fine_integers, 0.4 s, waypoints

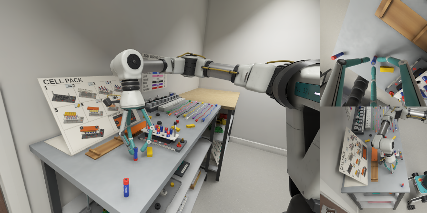R 506 11 45, -16 11 -98, -10 -99 -9, 28, tips 0 -20 199, 17 10 200, -18 10 199. Base. Camera 278 393 325, 35 -90 -27, -93 -37 5
50592,1142,4527,-30290,1448,2537,2774,0,-2048,19905,1718,1016,19951,-1758,1031,19923,0,0,0

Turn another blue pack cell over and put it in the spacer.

50411,1292,4927,-31339,1836,-18,2835,0,-2000,19900,1818,1015,19951,-1713,1002,19913,-18,-20,-4
